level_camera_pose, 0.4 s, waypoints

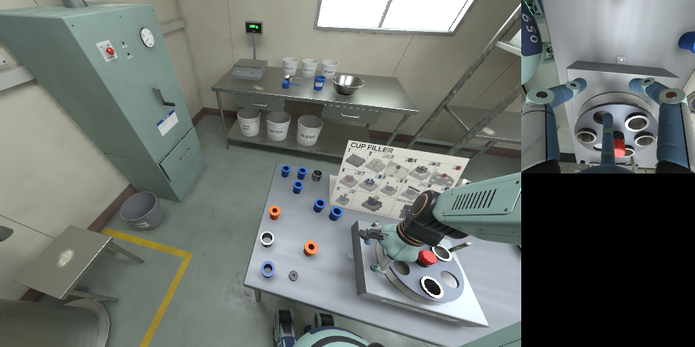R 360 561 163, 1 100 -2, 64 1 77, 71, tips 0 -44 146, 37 22 146, -38 21 146. Base. Camera 706, 0 75 66, 100 0 0
R590640291501600498564501577071t500500500i500500500m500500500 B500500500

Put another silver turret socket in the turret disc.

R556647304500600499565501576071m499500500
